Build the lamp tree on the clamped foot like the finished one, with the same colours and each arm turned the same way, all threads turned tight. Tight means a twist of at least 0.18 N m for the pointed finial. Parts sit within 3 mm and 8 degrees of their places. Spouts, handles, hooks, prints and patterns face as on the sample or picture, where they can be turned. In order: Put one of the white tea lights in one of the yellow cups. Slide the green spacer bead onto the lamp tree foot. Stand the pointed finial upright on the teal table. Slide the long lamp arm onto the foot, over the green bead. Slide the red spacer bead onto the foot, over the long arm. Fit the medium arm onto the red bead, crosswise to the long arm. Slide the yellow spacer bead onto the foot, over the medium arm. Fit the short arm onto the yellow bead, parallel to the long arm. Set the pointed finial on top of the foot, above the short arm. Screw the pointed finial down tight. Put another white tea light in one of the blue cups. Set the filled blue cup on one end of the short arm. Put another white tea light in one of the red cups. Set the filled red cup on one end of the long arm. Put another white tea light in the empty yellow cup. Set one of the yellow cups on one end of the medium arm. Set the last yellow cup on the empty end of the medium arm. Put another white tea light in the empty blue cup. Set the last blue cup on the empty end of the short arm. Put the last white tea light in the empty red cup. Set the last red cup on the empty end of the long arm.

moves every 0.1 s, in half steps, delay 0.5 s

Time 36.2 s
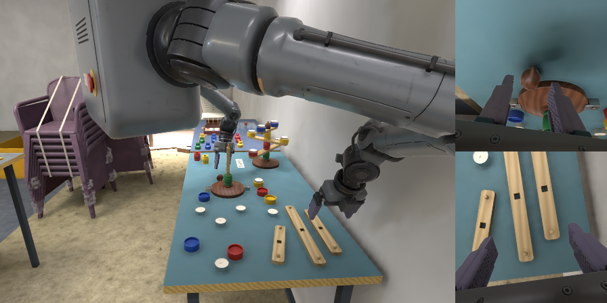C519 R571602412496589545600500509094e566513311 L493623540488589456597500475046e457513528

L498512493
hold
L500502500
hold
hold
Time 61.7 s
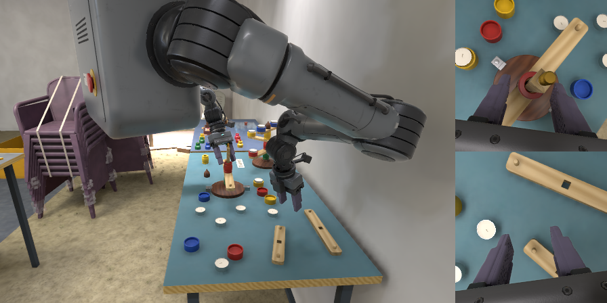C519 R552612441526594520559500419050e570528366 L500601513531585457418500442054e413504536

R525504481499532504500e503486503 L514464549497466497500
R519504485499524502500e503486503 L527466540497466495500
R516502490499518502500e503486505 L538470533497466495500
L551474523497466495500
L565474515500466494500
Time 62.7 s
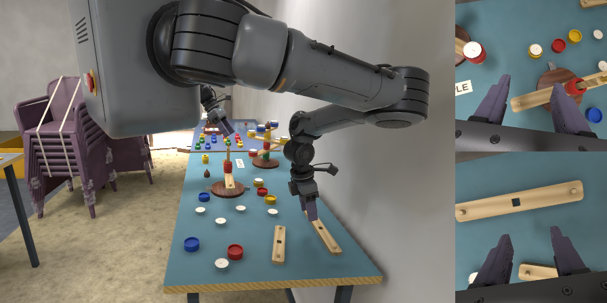C519 R565615432526597502507500400050e574515371 L505578540558579479467499406054e396499533

L504498499
hold
hold
B500500501
B499501509
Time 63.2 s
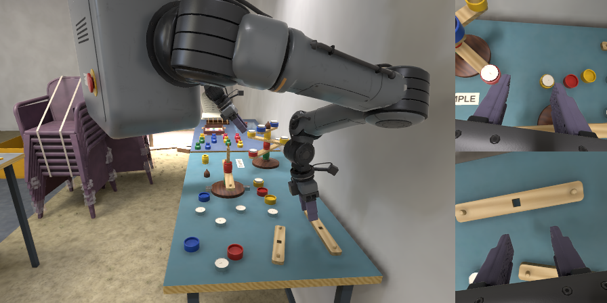C519 R565614432526597502508500400050e574515371 L520574542564576495492500400054e404500535

B497502523
B494503538
B492505552
B491506561
B491507566
B491507567
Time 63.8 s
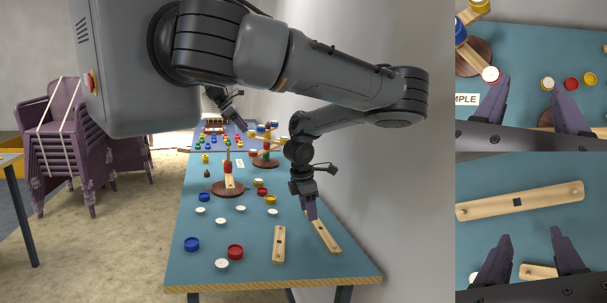C519 R565614433526597502509500400050e574515372 L519573543565576496494500400054e403500535

B492507564
B493506556
B495505545
B496503531
B498502515
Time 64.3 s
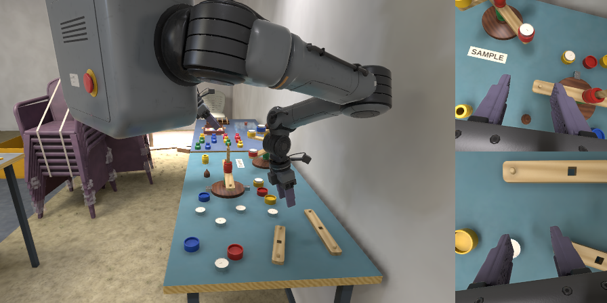C519 R549615455525597508529500404050e571515397 L483573554564576509514500401054e371500522

hold
hold
R502500501
hold
hold
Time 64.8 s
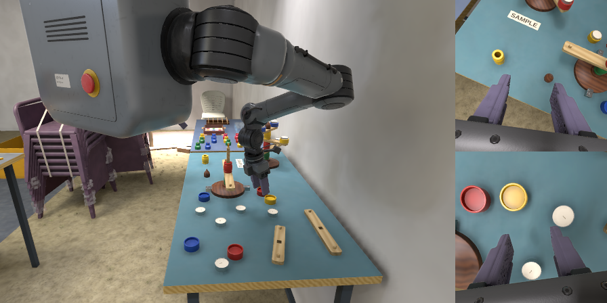C519 R531615474523597512547500412050e564515421 L447573557561576521533500406054e343500504

hold
R506502496500508500500
R513502492499516502500
R521504488499524504500
R528506486499532504500e506494494
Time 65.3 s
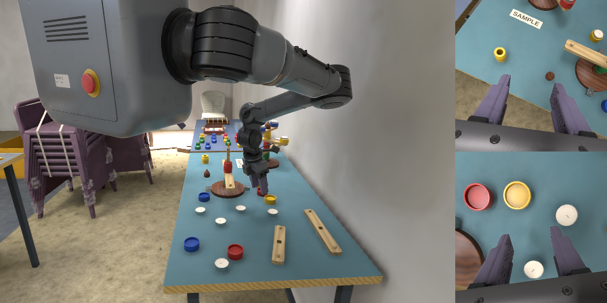C519 R531615474523597512547500412050e563515421 L446573557561576522534500406054e342500504

R531506483498536506500e508484496
R530504485498536506500e509490490
R531506483499536504500e509502486
R529508482499538504500
R529508482500538506500
